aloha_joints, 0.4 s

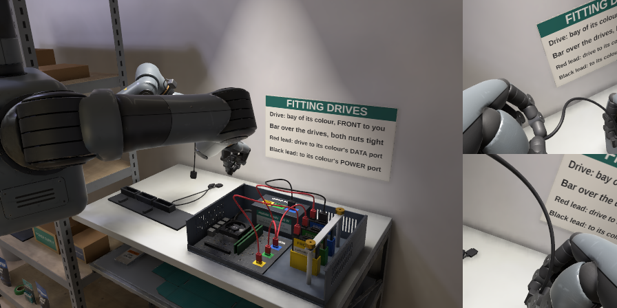R joints 86 21 -99 79 46 -37 98, 632 177 179, -3 31 -95, 97 23 5, 1, tips 17 36 122, 24 55 125, 6 53 124, -14 42 57. L joints 13 51 -6 127 35 -82 61, 570 286 303, 17 -26 -95, -93 -36 -7, 0, tips 17 -38 107, 24 -50 109, 6 -44 65, -13 -42 58. Torso joints 712. Base. Camera 10 -790 636, 51 79 -34, 83 -55 -3
[0.221, 0.891, -0.106, 2.214, 0.616, -1.437, 1.071, 0.00, 0.017, -0.038, 0.107, 0.024, -0.050, 0.109, 0.006, -0.044, 0.065, -0.013, -0.042, 0.058, 1.501, 0.365, -1.736, 1.373, 0.803, -0.644, 1.715, 0.01, 0.017, 0.036, 0.122, 0.024, 0.055, 0.125, 0.006, 0.053, 0.124, -0.014, 0.042, 0.057, 0.712, 0.000, 0.000, 0.000]

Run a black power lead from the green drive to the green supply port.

[0.209, 0.896, -0.078, 2.205, 0.677, -1.396, 0.992, 0.00, 0.018, -0.042, 0.106, 0.024, -0.047, 0.106, 0.006, -0.044, 0.065, -0.013, -0.041, 0.058, 1.638, 0.494, -1.681, 1.520, 0.923, -0.728, 1.672, 0.00, 0.025, 0.080, 0.095, 0.022, 0.030, 0.111, 0.006, 0.030, 0.108, -0.013, 0.042, 0.057, 0.712, 0.000, 0.000, 0.000]
